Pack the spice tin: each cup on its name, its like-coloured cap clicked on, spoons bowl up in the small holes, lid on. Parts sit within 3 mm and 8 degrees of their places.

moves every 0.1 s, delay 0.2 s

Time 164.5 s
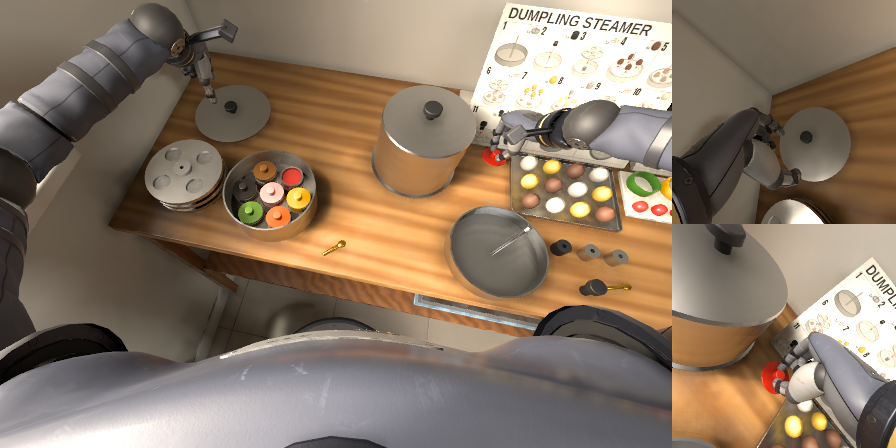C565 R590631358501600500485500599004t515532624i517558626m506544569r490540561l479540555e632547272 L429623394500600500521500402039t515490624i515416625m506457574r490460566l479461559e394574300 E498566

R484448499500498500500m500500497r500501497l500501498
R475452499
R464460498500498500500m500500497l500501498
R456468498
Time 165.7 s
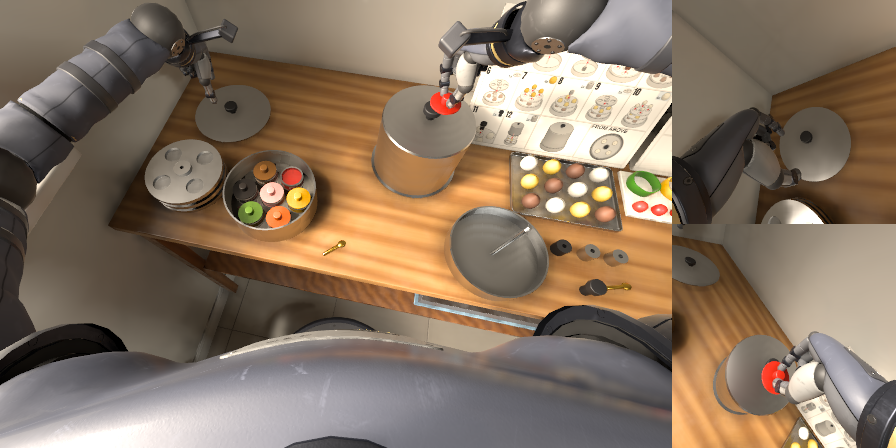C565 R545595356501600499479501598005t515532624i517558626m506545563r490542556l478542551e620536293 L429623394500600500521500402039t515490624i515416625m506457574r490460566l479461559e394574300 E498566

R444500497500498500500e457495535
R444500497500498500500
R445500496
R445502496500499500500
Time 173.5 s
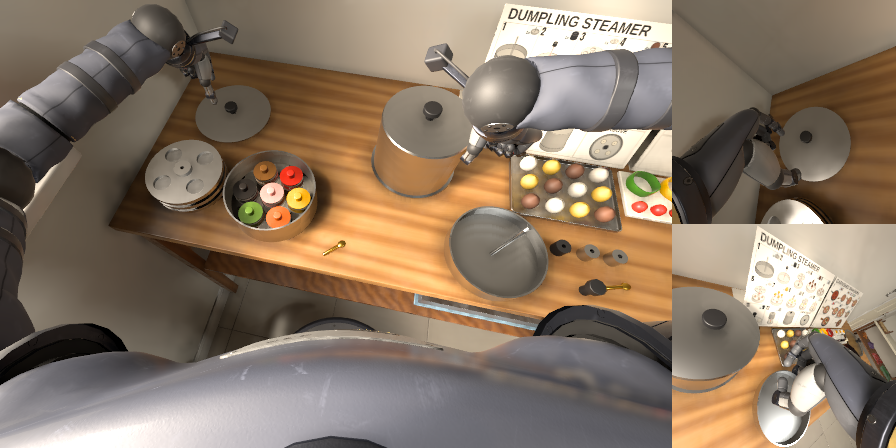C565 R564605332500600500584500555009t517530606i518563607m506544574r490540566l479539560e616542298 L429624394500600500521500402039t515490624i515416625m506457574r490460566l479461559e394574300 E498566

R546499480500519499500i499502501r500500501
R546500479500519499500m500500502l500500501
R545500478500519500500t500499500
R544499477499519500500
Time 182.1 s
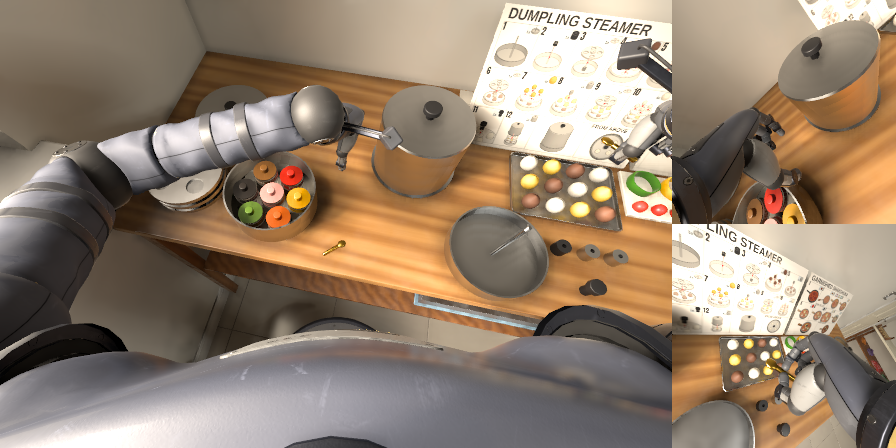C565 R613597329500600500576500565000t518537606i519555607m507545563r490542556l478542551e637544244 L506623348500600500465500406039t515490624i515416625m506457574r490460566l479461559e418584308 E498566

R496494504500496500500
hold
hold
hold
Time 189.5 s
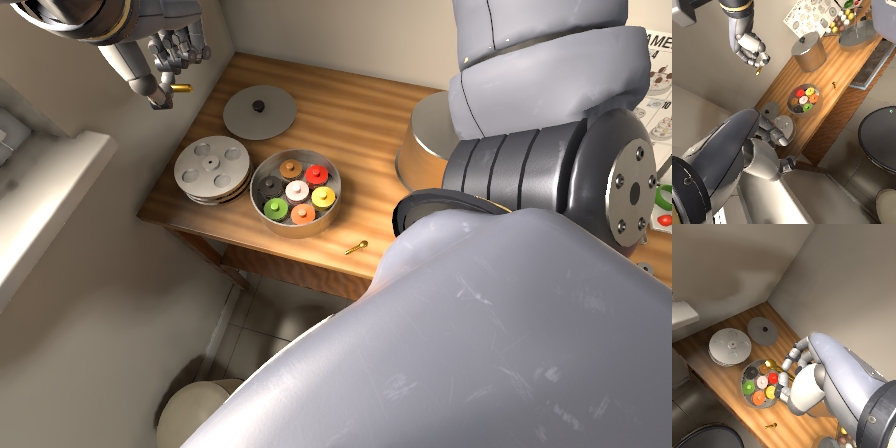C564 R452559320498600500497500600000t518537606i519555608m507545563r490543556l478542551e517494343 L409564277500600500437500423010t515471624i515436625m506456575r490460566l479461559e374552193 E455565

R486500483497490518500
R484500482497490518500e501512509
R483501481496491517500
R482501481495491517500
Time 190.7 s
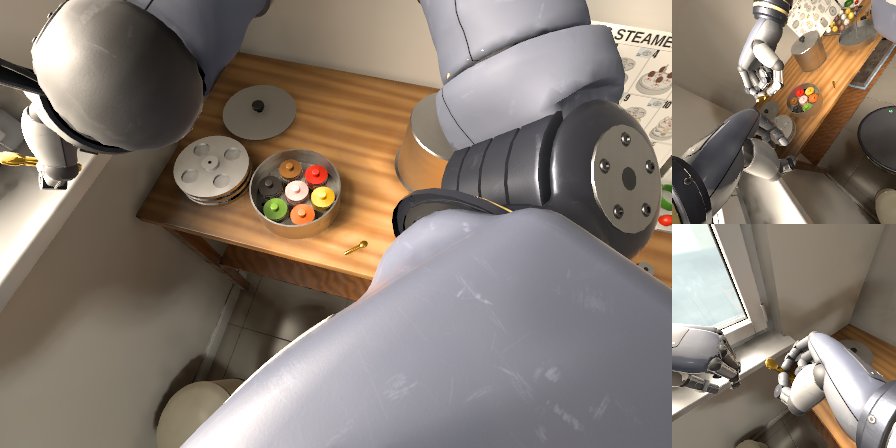C564 R426560294435570469457500590000t518537606i519555608m507545563r490543556l478542551e510513352 L409564277500600500437500422010t515471624i515436625m506456575r490460566l479461559e373552193 E455565

R483508484491491515500e491566511
R482510484490491515500e494570506
R482512484490491515500e499573502
R483514485489491515500e504575496
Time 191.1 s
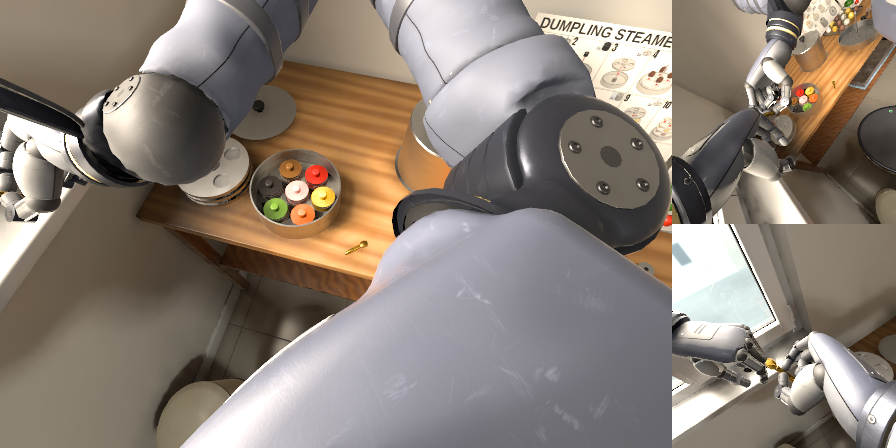C564 R418562286428549452445500583000t518537606i519555608m507545563r490543556l478542551e507540357 L409564277500600500437500422010t515471624i515436625m506456575r490460566l479461559e373552193 E455565

R484517486489491514500e509575490
R486520487488491514500e515576484 Li499495501
R487522488488490513500e519574477 Li499493502
R490527490488491512500t501506498i501495497e524572470 Li499490503
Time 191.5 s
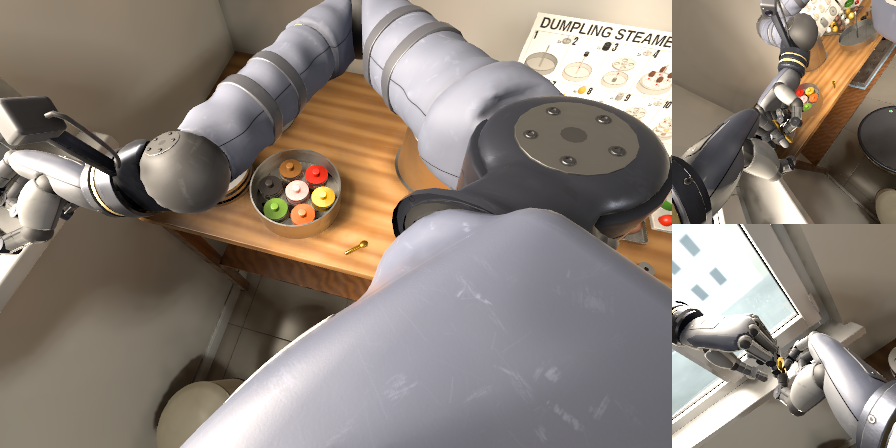C564 R411568280427525436434500575000t518535607i519555607m507545563r490543556l478542551e511572353 L409564277500600500437500422007t515471624i516442624m506456575r490460566l479461559e373552192 E455565

R493527494488492511500e527565466 Li499492502
R497523497490493509500e524549469 Li499497501
R499516500493495506500e517532477 Li500501499
R500508501496498503500e509516487 Li500503499
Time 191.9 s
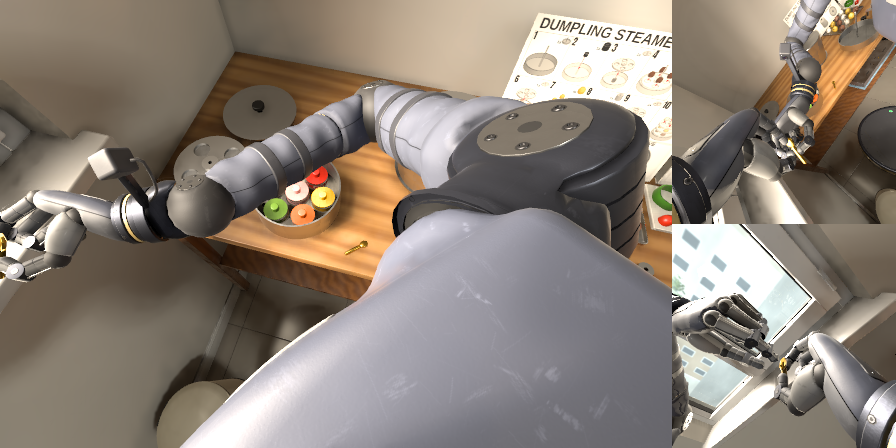C564 R407578276434501425425500566000t518535607i519555607m507545563r490543556l478542551e520598340 L409564277500600500437500422011t515471624i515433626m506456575r490460566l479461559e373552193 E455565

Re503506495
hold
hold
R500500499498500502500 L500506499501500501500
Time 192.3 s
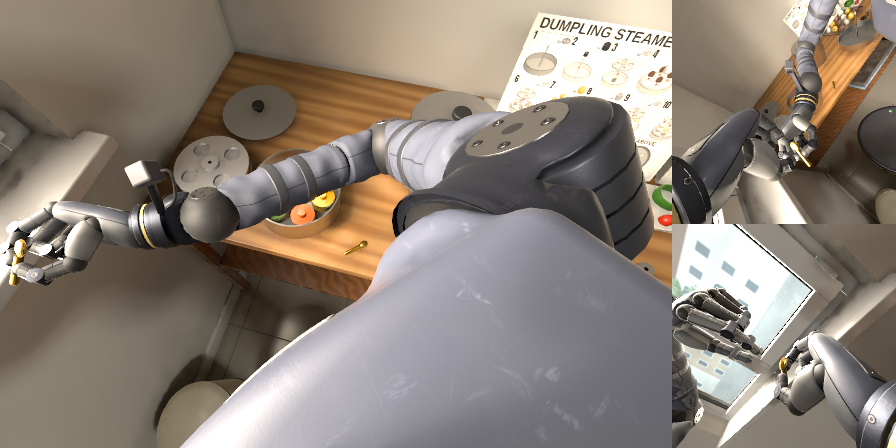C564 R407581276437494423423500563000t518535607i519555607m507545563r490543556l478542551e522602337 L409564277500600500437500422010t515471624i515435625m506456575r490460566l479461559e373552193 E455565

R500500498496500504500 L499512497502500502500
R500501498494500505500 L499516496502500503500
R499501498493500505500e508523472 L499516497502500503500
R499501499494500505500 L499514498
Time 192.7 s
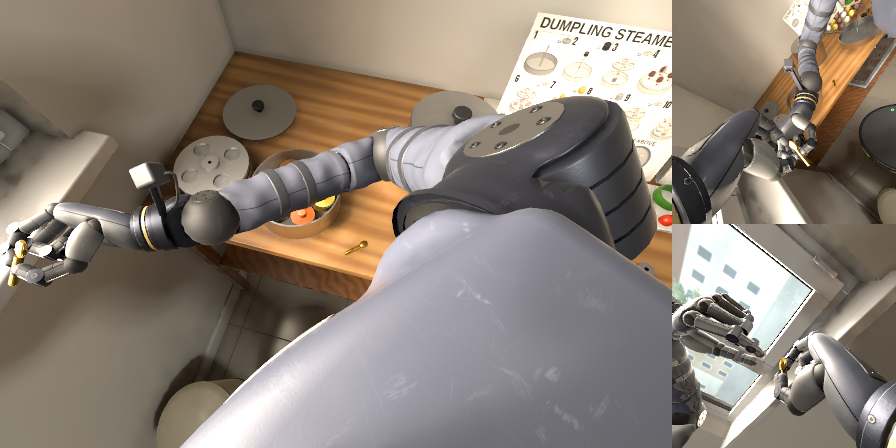C564 R407580275437489423423500563000t518535607i519555607m507545563r490543556l478542551e524607331 L408568277498600502437500422010t515471624i515435625m506456575r490460566l479461559e374554190 E455565

R499501500495500504500 L499511500t500497500i500504500
R500500500497500503500 L500508501t500496500
L500504501i501505500
Lt500496500i501505500
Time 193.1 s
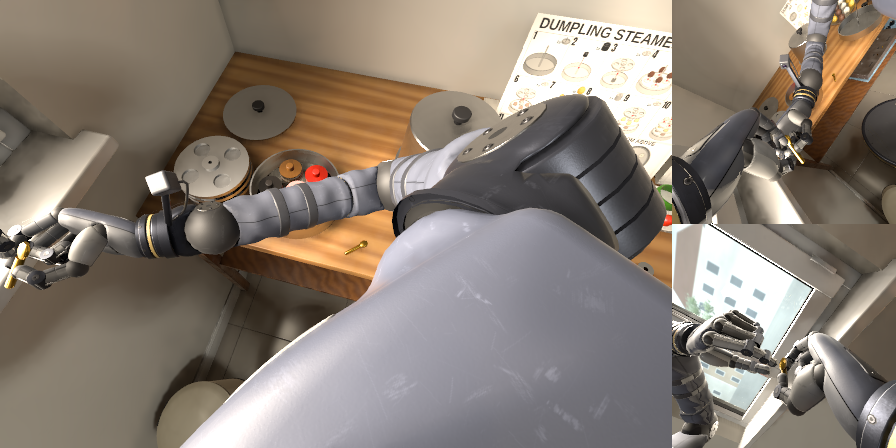C564 R406580275438478424422500563000t518535607i519555607m507545563r490543556l478542551e526614323 L408574276496600503437500422008t515470624i515437625m506456575r490460566l479461559e374556188 E455565

Lt500497500i501505500
Lt500497500i499500500
Lt500496500
hold
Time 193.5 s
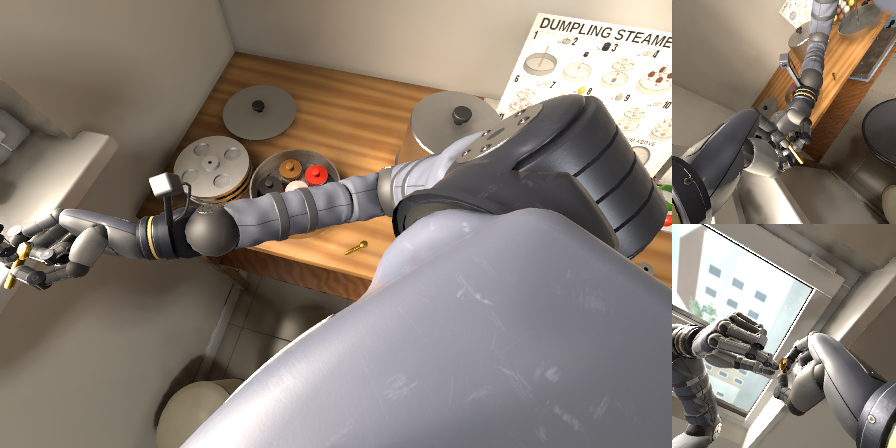C564 R406580275439478424422500563000t518535607i519555607m507545563r490543556l478542551e526614322 L408574276496600503437500422002t515466624i516441626m506456575r490460566l479461559e374556187 E455565

Lt500496500i500499500
Lt499496500
Lt499496500
Lt500496500
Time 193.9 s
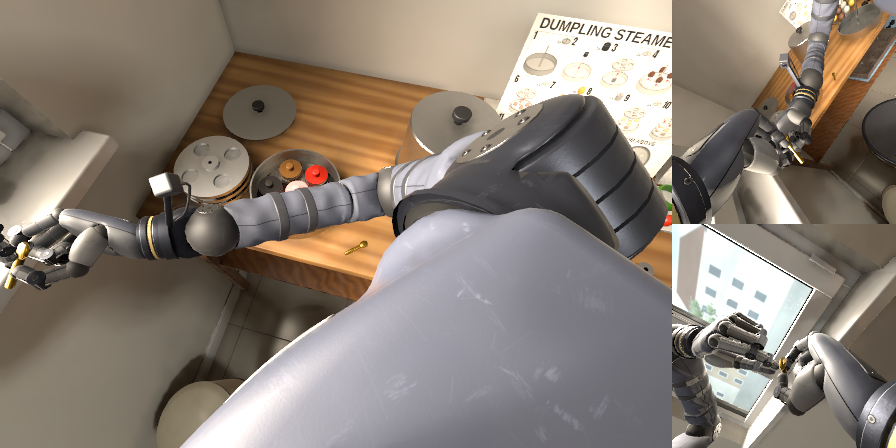C564 R406580275439478424422500563000t518536607i519555607m507545563r490543556l478542551e526614322 L408574276496600503437500422000t516462624i516440626m506456575r490460566l479461559e374556187 E455565

Lt500498499i500504499m500500499
Lt501496498i501508498m500500497r500500498l500500498
Lr500500497
Lm500500497l500500497
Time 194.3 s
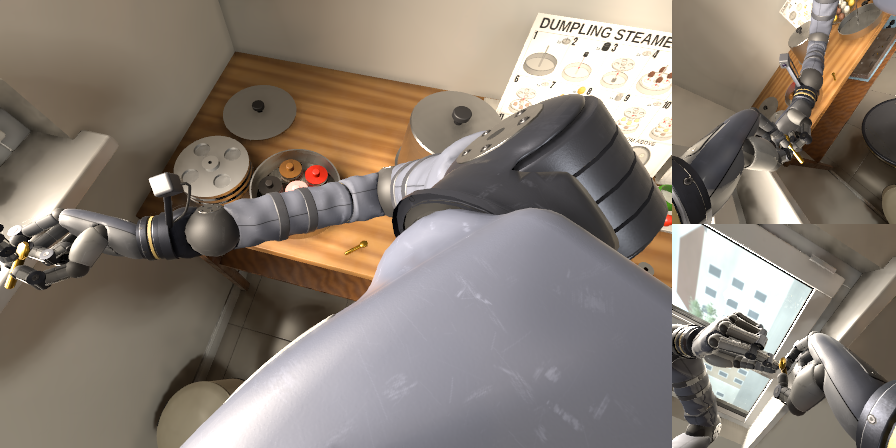C564 R406580275439478424422500563000t518536607i519555607m507545563r490543556l478542551e526614322 L408574276496600503437500422000t515457624i516440626m506456575r490460566l479461559e374556187 E455565

Rt501507497 Li501505498m500500497r500500497
Lt500501500i500502499
Lt500504501i500500499
Lt499509501i499495500m500500502r500500502l501500502
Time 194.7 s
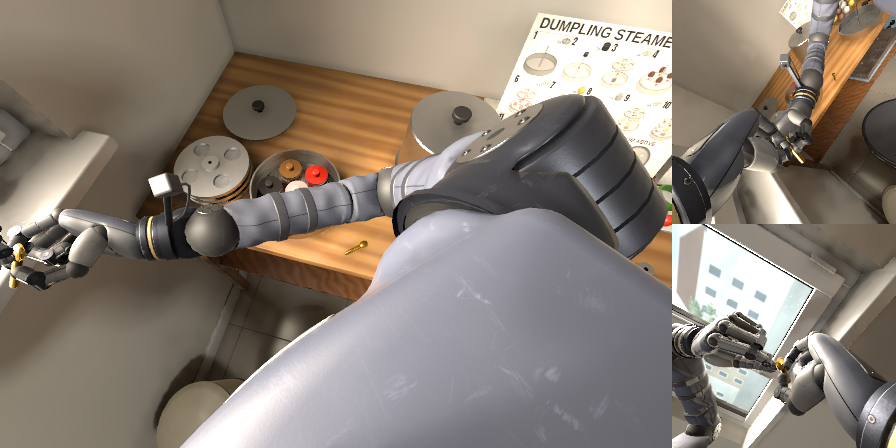C564 R406580275439478424422500563000t518536607i519555607m507545563r490543556l478542551e526614322 L408574276496600503437500422000t516456623i516444625m506456570r490460562l478461556e374556188 E455565

Lt500512501i499492501l500500502
Lt500511501i499492501
Lm500500502r500500502l500500502
Lm500500502r500500502
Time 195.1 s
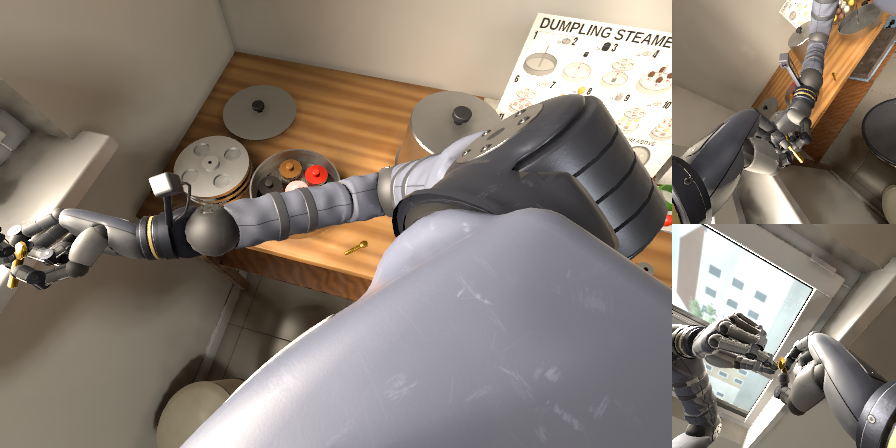C564 R406580275439478424422500563000t518536607i519555607m507545563r490543556l478542551e526614322 L408574276496600503437500422003t515466624i516439625m506456572r490460564l479461558e374556187 E455565

Li500497501
Li499497501
hold
L501498500
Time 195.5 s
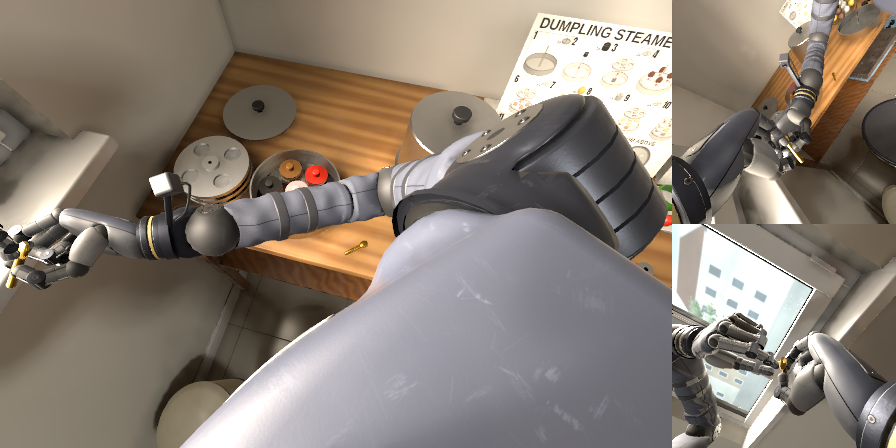C564 R407580275439478424422500563000t518536607i519555607m507545563r490543556l478542551e526614322 L408574276496600503437500422009t515471625i516437625m506456574r490460566l479461559e374556187 E455565

L501495500
L501492500
L500490500
L500487499i500501500
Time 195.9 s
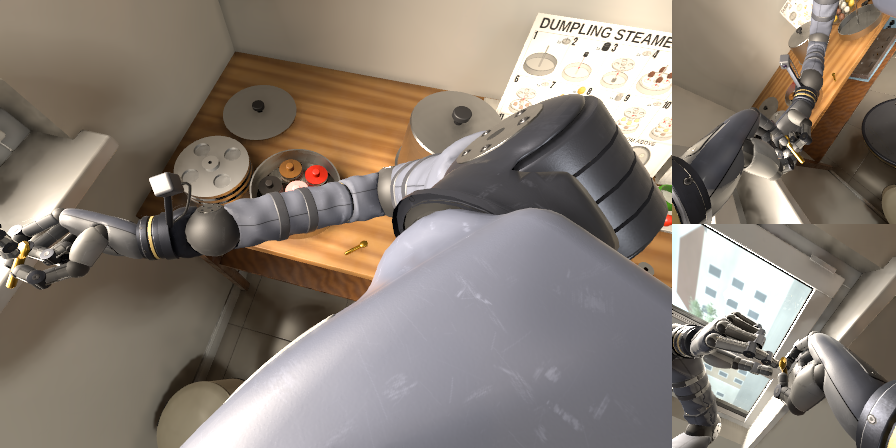C564 R407580275439477424422500563000t518536607i519555607m507545563r490543556l478542551e526614322 L408573276496600503437500422010t515471625i515435626m506456574r490460566l479461559e374555188 E455565

L501486499
L501487499
L501492500
hold
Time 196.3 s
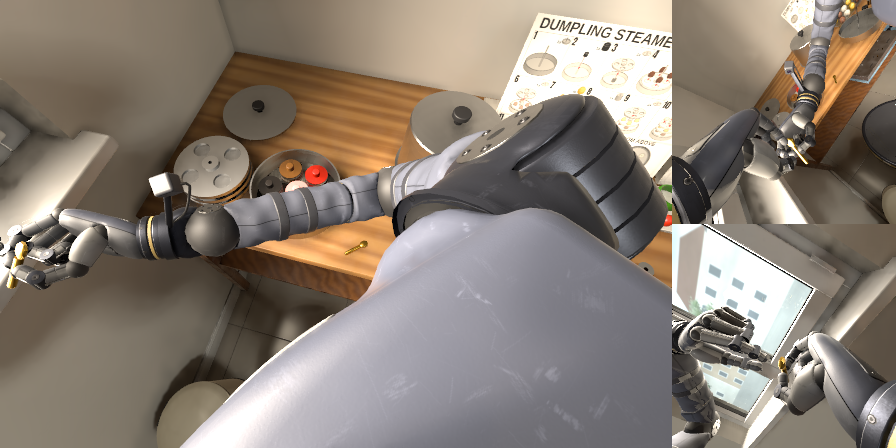C564 R406580275439478424422500563000t518536607i519555607m507545563r490543556l478542551e526614322 L408567276496600503437500422010t515471625i515436626m506456574r490460566l479461559e374553190 E455565

hold
R500500499498500501500 L500509500501500501500
R500500499496500502500 L500518500502500502500
R500501499496500503500 L499519500
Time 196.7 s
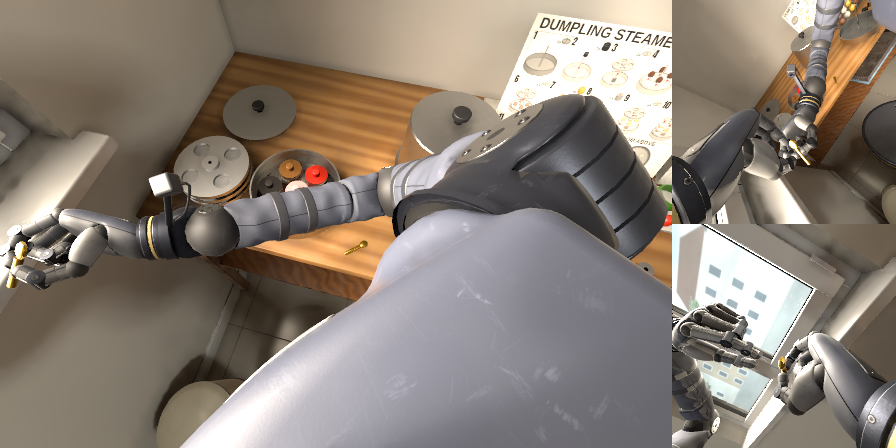C564 R406580275439477424422500563000t518536607i519555607m507545563r490543556l478542551e526615321 L408566276496600503437500422010t515471625i515436626m506456574r490460566l479461559e374554189 E455565

R499500499496500504500 L499516500t500495500i501506500
L500510501t500494500i501507500
R500501500 L500505501i501507500
Lt500495500i501507500
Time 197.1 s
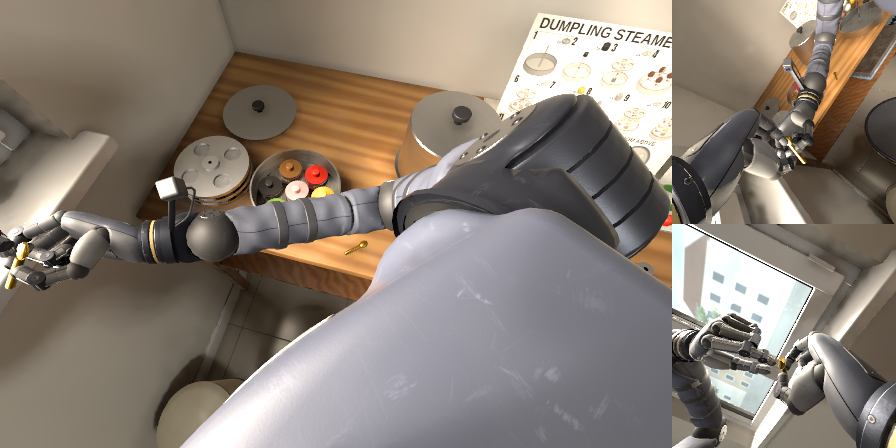C564 R406580275440470426422500563000t518536607i519555607m507545563r490543556l478542551e527619315 L408574276494600505437500422007t515469625i515438626m506456574r490460566l479461559e375557187 E455565

Lt500495500
Lt500495500i500501499
Lt500495500
Lt499498499i500505498
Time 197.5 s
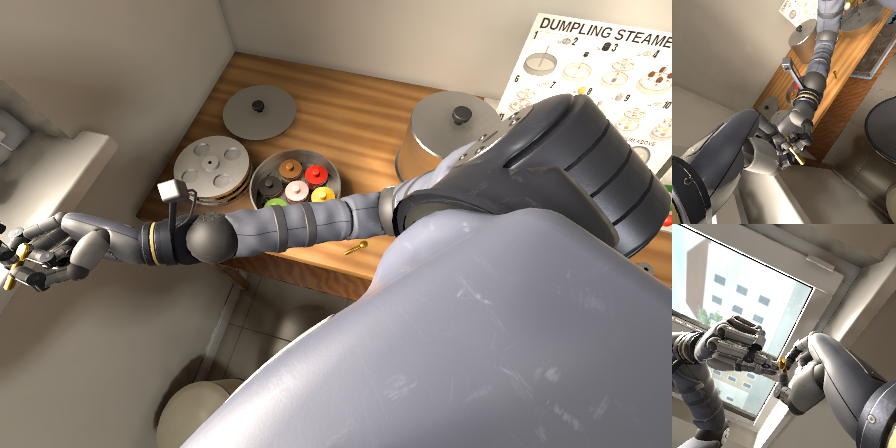C564 R406580275440470426422500563000t518536607i519555607m507545563r490543556l478542551e527619314 L408575276494600505437500422000t516462625i516444627m506456574r490460566l479461559e375557187 E455565

Lt500496498i501510498m500501499r500500499l500500499
Lt500495497i502512497m500500497r500500497l500500497
hold
Lt500499500i501506498m500500497r500500497
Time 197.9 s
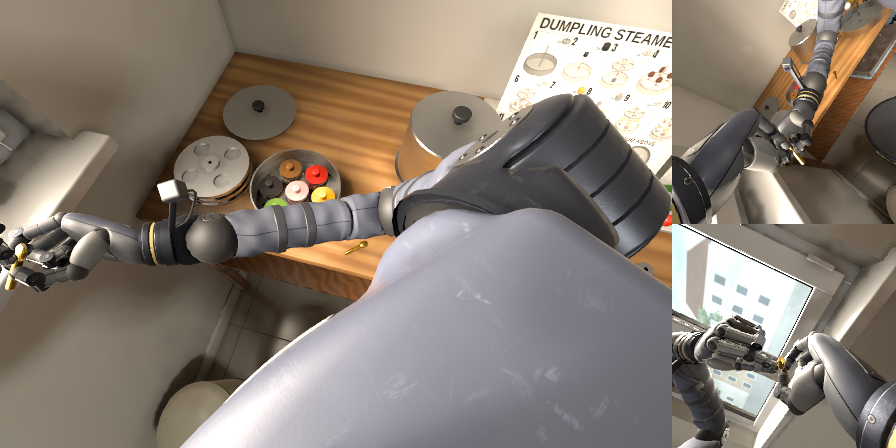C564 R406581275440470426422500563000t518536607i519555607m507545563r490543556l478542551e527619314 L408574277494600505437500422000t515458624i516446626m506456573r490460565l479461559e375557187 E455565

Lt500499500m500500497r500499498l501499498
R501499501 Lm500500497r500499498
hold
Lt500501500i500501499m500500501r500500501l500500501
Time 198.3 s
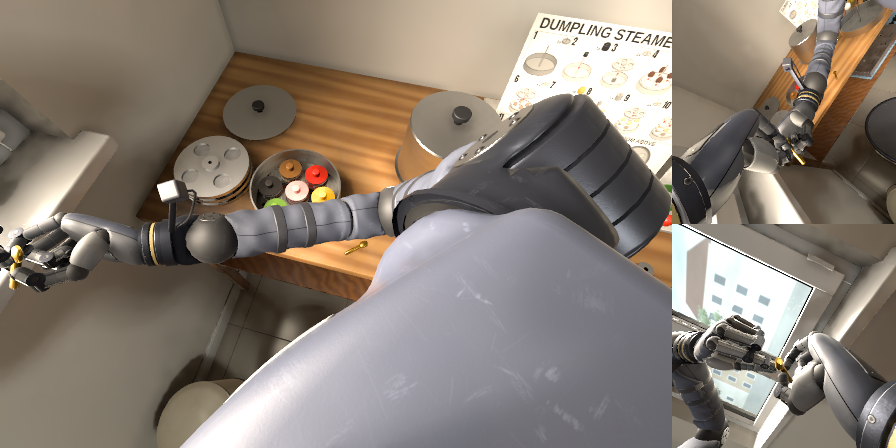C564 R406580275440470426422500563000t518536607i519555607m507545563r490543556l478542551e527619314 L408574277494600505437500422000t515459624i516447626m506456569r490459562l479460556e375557187 E455565

Lt500507501i499494500m500500504r500500502l500501502
Lt500511501i499490500m500500506r500501505l500501504
Li499490500m500501504l500501503
Lt500506500i499491500m500500502r500500502
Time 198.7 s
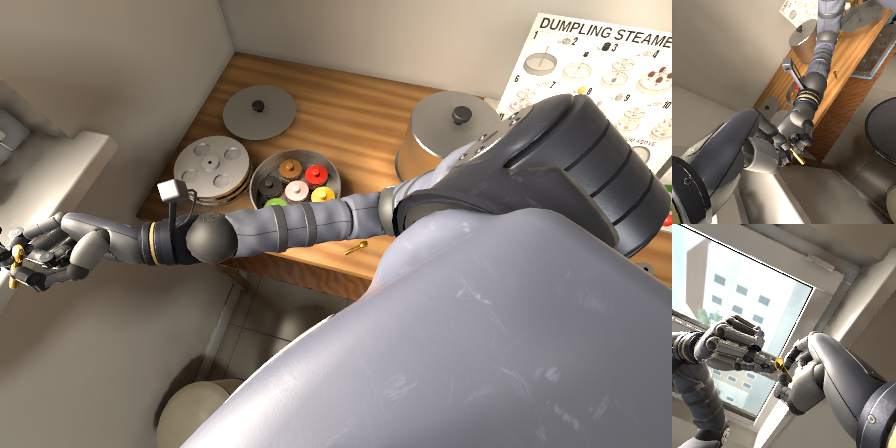C564 R406580275440470426422500563000t518536607i519555607m507545563r490543556l478542551e527619314 L408574277494600505437500422000t515462624i516444626m506456571r490459562l479460557e375557187 E455565

Li499493500m500500501r500500501l500500501
Li499494500
Li499495500
L501499500i499495500
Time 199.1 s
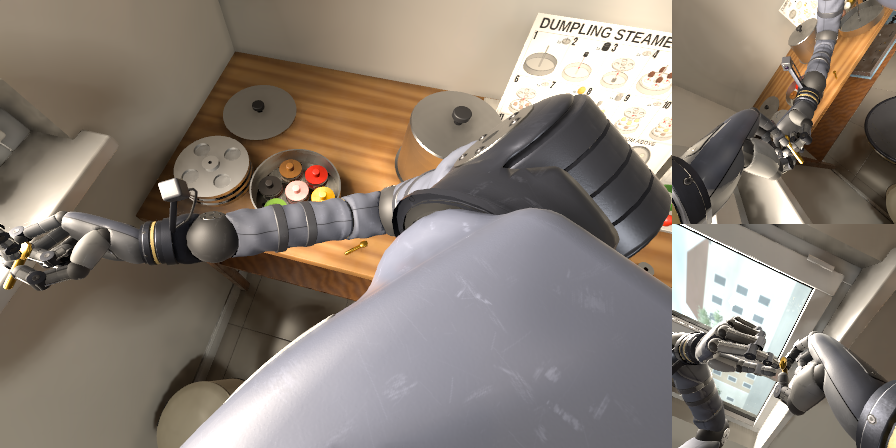C564 R406580275440470426422500563000t518536607i519555607m507545563r490543556l478542551e527619314 L408575276494600505437500422009t515470625i515437625m506456574r490460566l479461559e375557187 E455565

L501497500
L501494500i499496501
L501492500i499498501
L501490499
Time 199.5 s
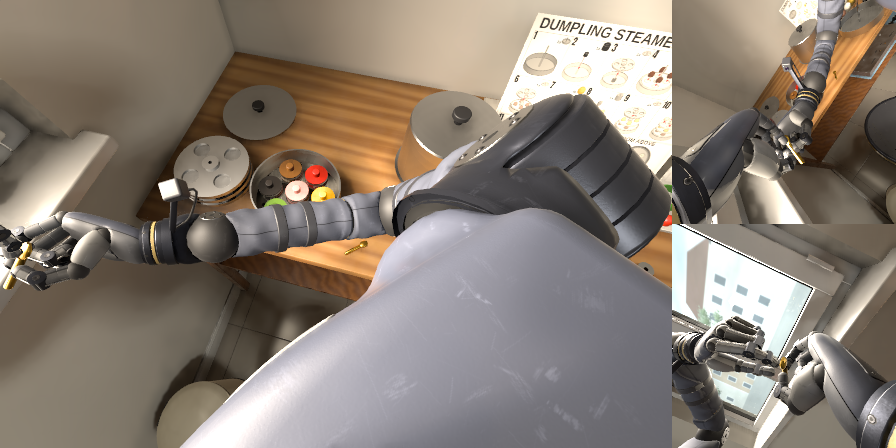C564 R406580275440470426422500563000t518536607i519555607m507545563r490543556l478542551e527619314 L408574276494600505437500422011t515470624i515433624m506456575r491460566l479461560e375556187 E455565

L501488499i500503500
L501487499i501504500
L501488500
L501492500i500502500
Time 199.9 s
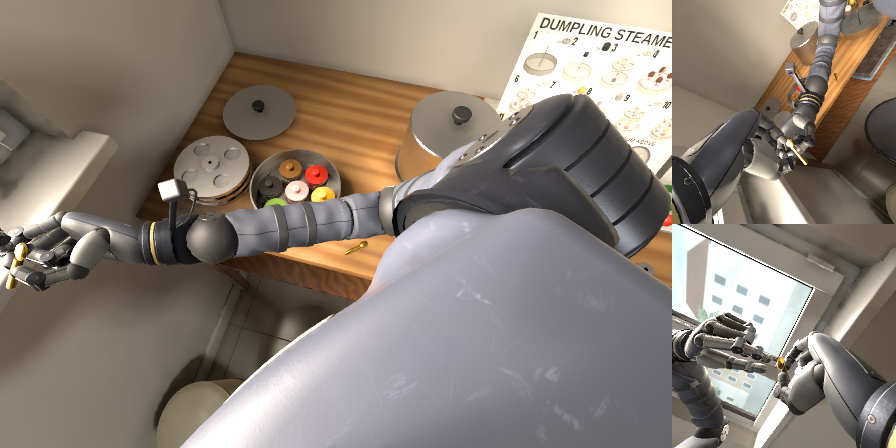C564 R406580275440470426422500563000t518536607i519555607m507545563r490543556l478542551e527619314 L408569276494600505437500422011t515471624i515433625m506456574r491460566l479461560e374554189 E455565

L500497500
hold
hold
R500500500503500498500e499496508 L500506502499500499500
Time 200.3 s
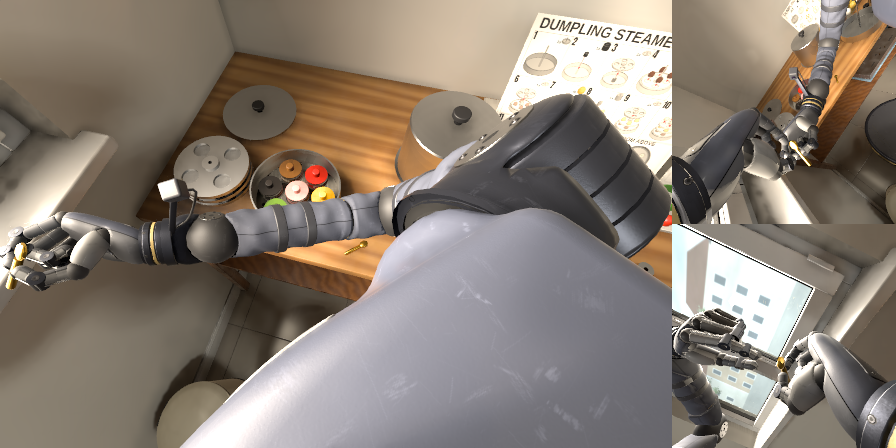C564 R406580275440470426422500563000t518536607i519555607m507545563r490543556l478542551e527619314 L408566276494600505437500422010t515471624i515435625m506456574r491460566l479461560e374554189 E455565

R501500501506500495500t500506497i501495498e497490520 L501512505498500498500
R501499502509500492500 L502516506498500498500
R501500502512500490500 L501517505498500497500
R501500502514500489500 L501515503
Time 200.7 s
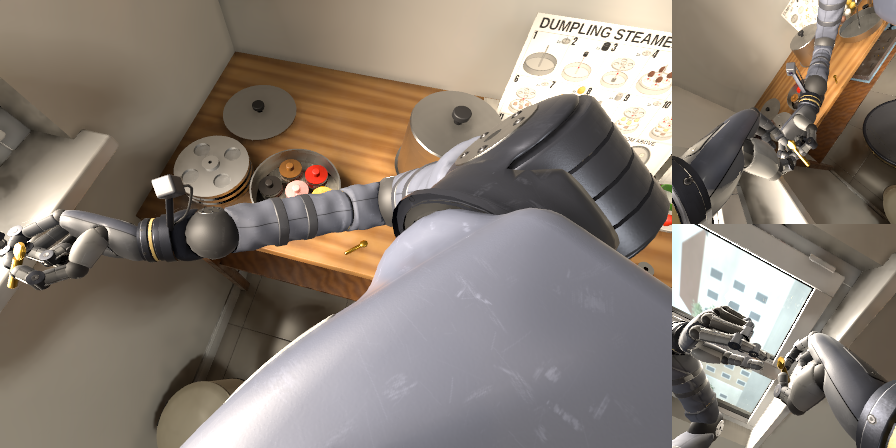C564 R406580275438480424423500563000t518537607i519555608m507545563r490543556l478542551e526614322 L409570278496600503437500422010t515471624i515435625m506456574r491460566l479461560e374555191 E455565

R502499501513500490500e487462541 L500512501t500496500i501504500
R502499500510500492500 L500508499t500495500i501505500
R501500501507500494500t501504498i501496498 L500504499t500495500i501505500
R500500501504500496500t500503499 Lt500495500i500505500
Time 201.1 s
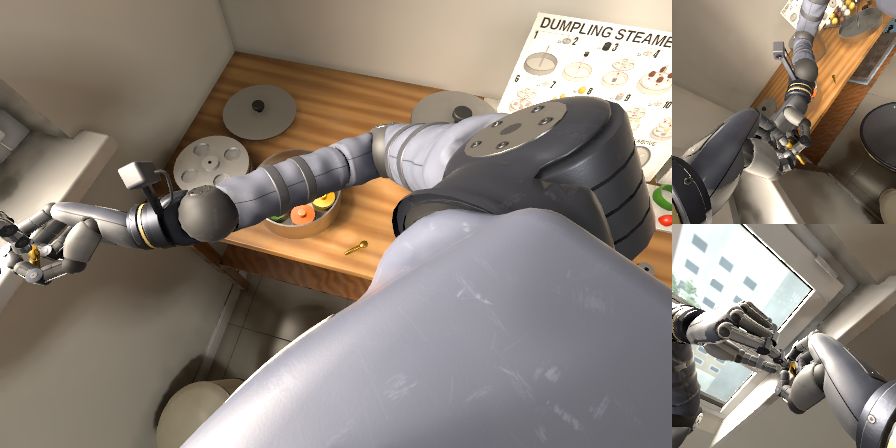C564 R407581276436502423423500564000t518540605i519552606m507545563r490543556l478542551e522600338 L409576278498600502437500422006t515468625i516438626m506456574r491460566l479461560e374558190 E455565

Lt500495500i500505500
Rt500504499 Lt500495500i500505500
Ri500496499 Lt500495500i501506500
Lt500495500i500501500
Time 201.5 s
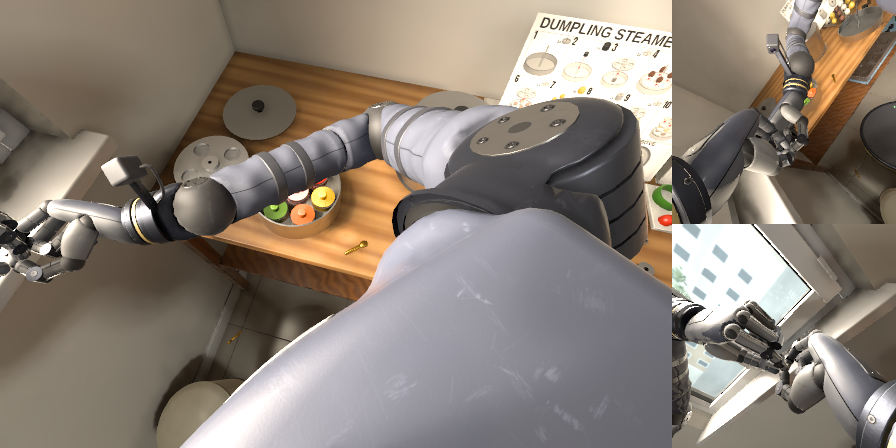C564 R407582276437507423423501564000t518541605i520552606m507545563r490543556l478542551e520597341 L409576278498600502437500422000t515462625i516443626m506456574r491460566l479461560e374558190 E455565

Rt500501500i499499500m500500499r500501499 Lt500497499i501504499
Ri500499500m500499502r500500501l500500501 Lt500493497i501507497m500500498r500499498l500500498
Rm500499503r500499502l501499502 Li501508497m500500497r500500497
Rt500501499m500499504r500498503l501499503 Lt500493497i501509497m500500497l501500497
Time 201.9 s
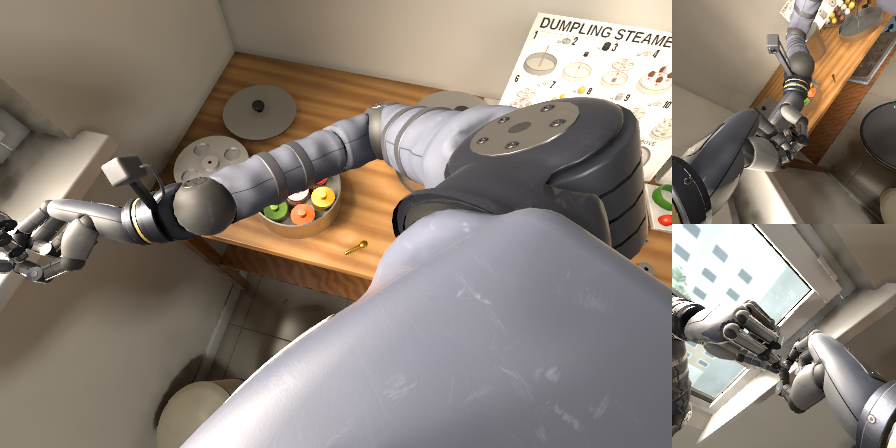C564 R407582276437507423423501564000t517540606i519552607m507545563r490543556l478542551e520597341 L409576278498600502437500422000t515459624i516446626m506456574r491460566l479461559e374558190 E455565

Rm500500503r500499503 Lt501496499i501504499m500500497r499500497
Rm500500502 Lm500500497l500499498
Rt501502499m500500502l500500501 Lm500500497r500499498l500499498
Rr500500501 Lt500496499
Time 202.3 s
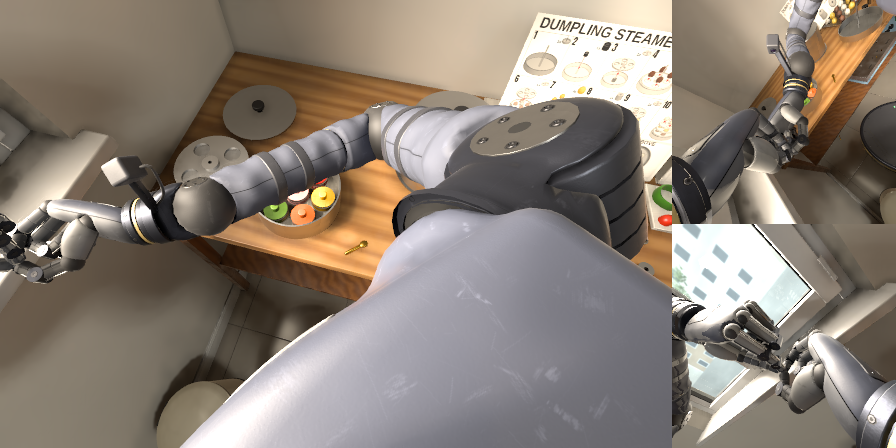C564 R407582276437507423423501564000t517540606i519552607m507544567r490542559l479540554e520597341 L409576278498600502437500422000t515459624i517447625m506456570r490460562l479461556e374558190 E455565

Lr500499499
hold
hold
hold
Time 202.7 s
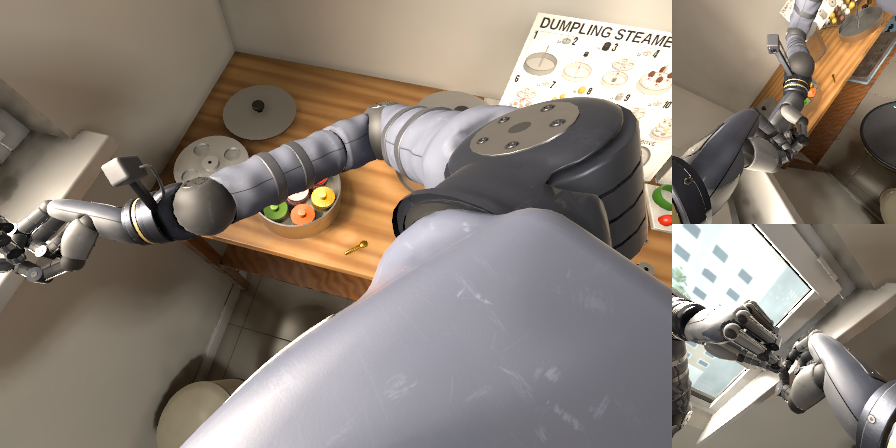C564 R407582276437507423423501564000t517540606i519552607m507544568r490542560l478540554e520597341 L409576278498600502437500422000t515459624i517447625m506456568r490459561l479460555e374558190 E455565

Lt500497499
R501500501 L500499500
R505499505t500499500i500502500m500500502r500499501l501500501 L500494500
R509499510t500493501i499509500r500498503l500500502 L500488500
R513499516t500490501i498513500m500501504r500499505l500500503 L501481500
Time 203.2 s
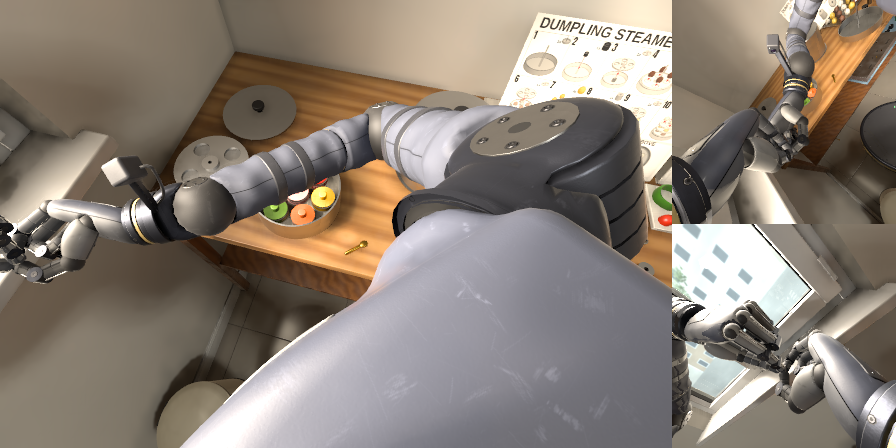C564 R407582276437507423423501564000t517540606i519552608m507544568r490542560l478540555e521597342 L409576278498600502437500422000t515459624i517447625m506456568r490459561l479460555e374558190 E455565

R516498520t500489502l500500502 L500478499500499500500
R515498518m500500502r500500502l500500502 L493486491499493500500t500501499i500500499m500500501r500500501l500500501
R511499512t500497499m499500502r500500501 L486497482499487500500t500507500i499493500m500500504r500500502l500500502
R505499504i500501500r500500501 L481504475500484500500t500511500i498488500m500500506
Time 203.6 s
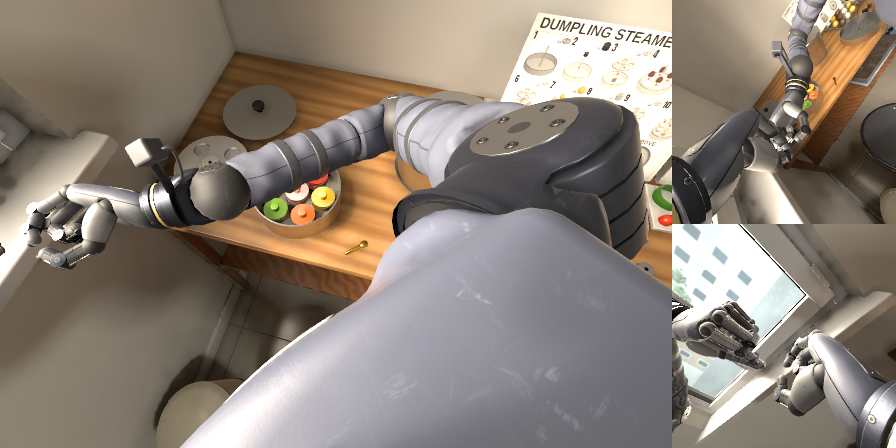C564 R413581283436507423423501564010t517530607i518564608m507545572r490540565l478540557e530594345 L408568277498600502438500421000t515459624i517447625m506456568r490459561l479460555e374555190 E455565

Rt500500499m500500501l500499501 L479505472500482500500t500510501m500500502r500500502l500500502
Rm500499501 L479504472500482499500m500500502r500500502l500500502
L480504474500482499500t500503500r500500502
Rl501499501 L480505475500482500500r500500502
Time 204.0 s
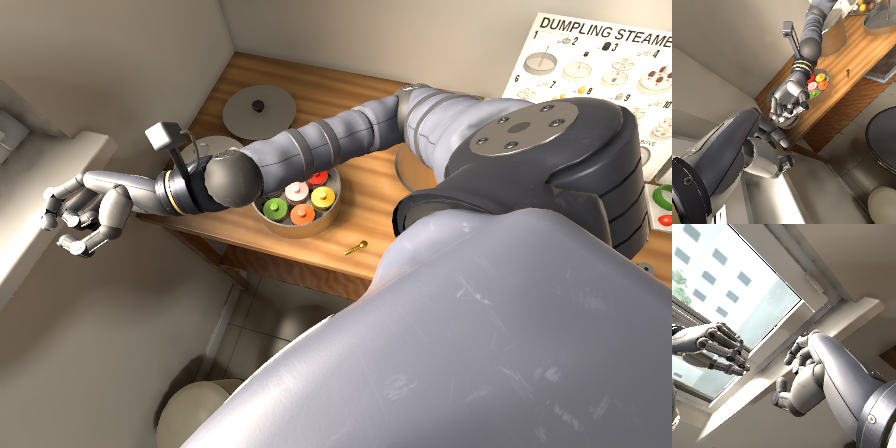C564 R415581285437507423423501564012t517528606i518566608m506544573r490540566l478540559e532593346 L400569267498600501460500409008t515469624i515437625m507456573r490459563l478460557e378553173 E455565

L480504475499482500500l500501501
R500500500 L480504474499482500500r500501501
L480504474500482500500r500501501
L480504474500482499500l501500501
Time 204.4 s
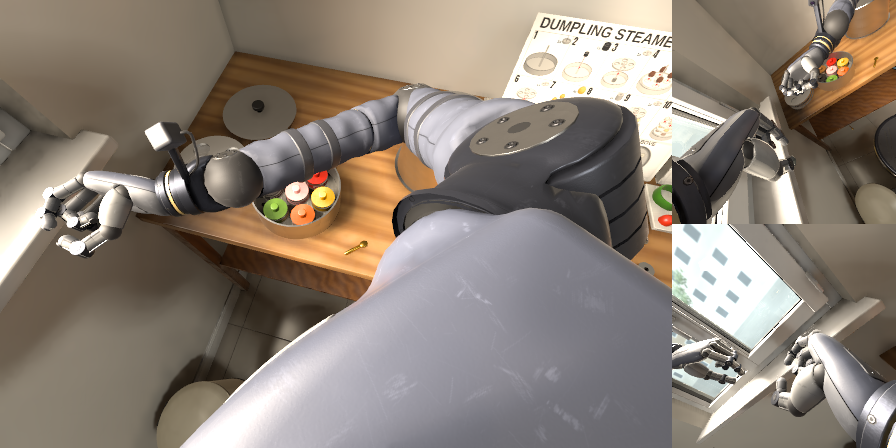C564 R415581285437507423423501564011t517528607i518566608m506544574r490540566l479539560e532593346 L391571256499600500485500401010t515471624i515436625m507456574r490459565l478460559e386548156 E455565

L482504476500483499500
L486504481500487500500
L490502487500491500500
L495501494
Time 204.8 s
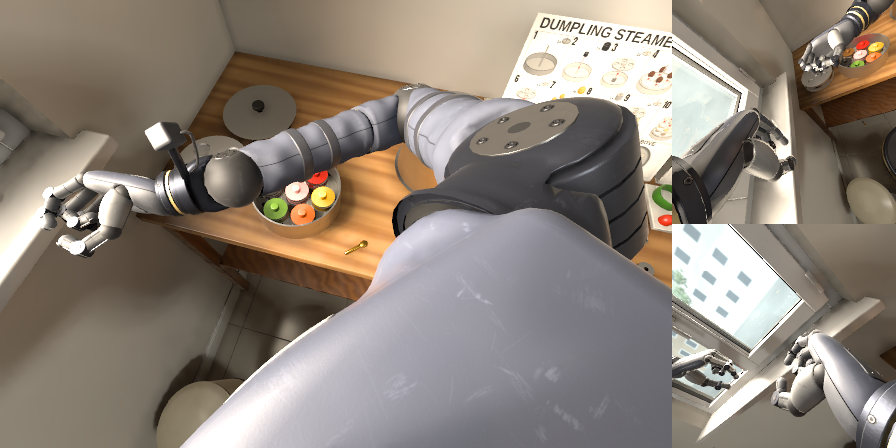C564 R415581285437507423423501564011t517528607i518566608m506544574r490540566l479539560e532593346 L383573245500600500511500401010t515471624i515436625m507456574r490460566l479461560e395541144 E455565

hold
hold
hold
hold
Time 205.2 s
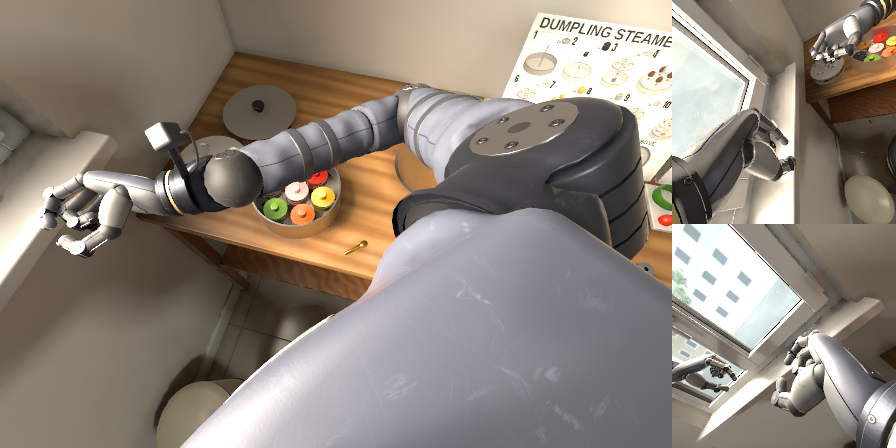C564 R415581285437507423423501564011t517528607i518566608m506544574r490540566l479539560e532593346 L381574243500600500517500401010t515471624i515436625m507456574r490460566l479461560e397540142 E455565

B499500495
B497500487
B495500477
L501499501 B493500469
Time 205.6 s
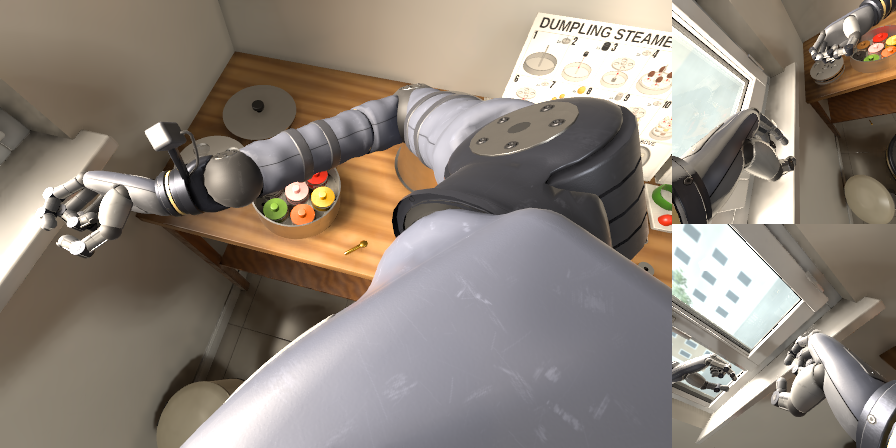C564 R415581285437507423423501564011t517528607i518566608m506544574r490540566l479539560e533593346 L381574243500600500517500401010t515471624i515436625m507456574r490460566l479461560e396540143 E455565

R502499501 B491500460
B489500452
R501500501 B488501444
L501500500 B487501438
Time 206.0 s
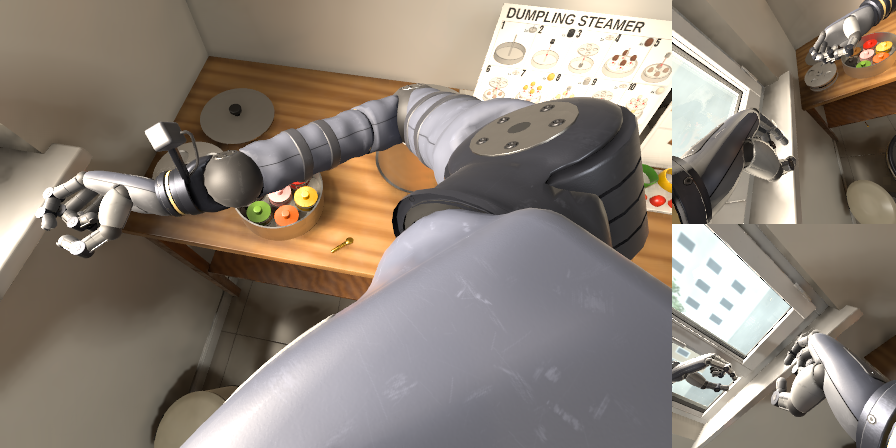C564 R415581286437507423423501564011t517528607i518566608m506544574r490540566l479539560e535593345 L381573243500600500517500401010t515471624i515436625m507456574r490460566l479461560e395540144 E455565

L501500501 B485501433
B484501429
B483501424
B482501420
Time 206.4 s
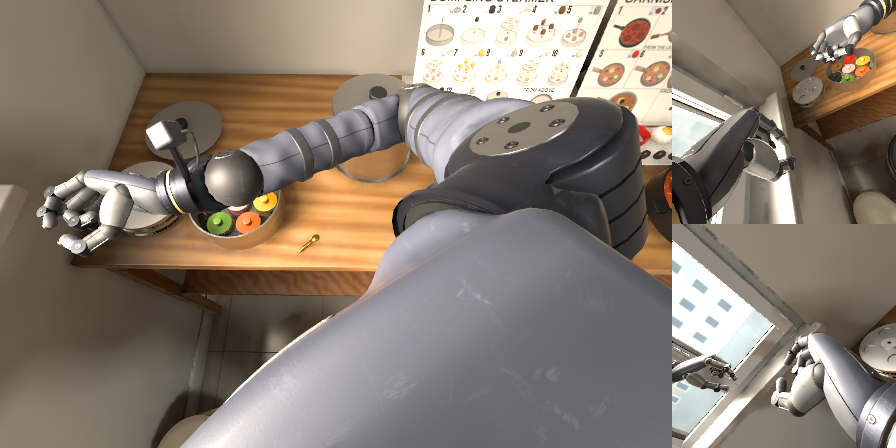C564 R415581286437507423423501564011t517528607i518566608m506544574r490540566l479539560e536593345 L381574243500600500516500401010t515471624i515436625m507456574r490460566l479461560e395541145 E455565

B482501418
R501499500 B482502417
B482502418
B482502420
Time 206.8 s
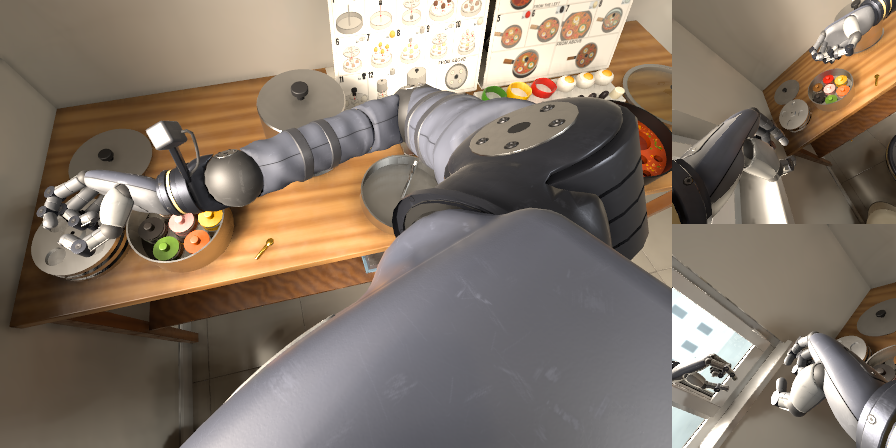C564 R415581286437507423423501564011t517528607i518566608m506544574r490540566l479539560e537593345 L381573243500600500517500401010t515471624i515436625m507456574r490460566l479461560e394541145 E455565

B482501423
R500500499 B483501425
B484501429
B486501433
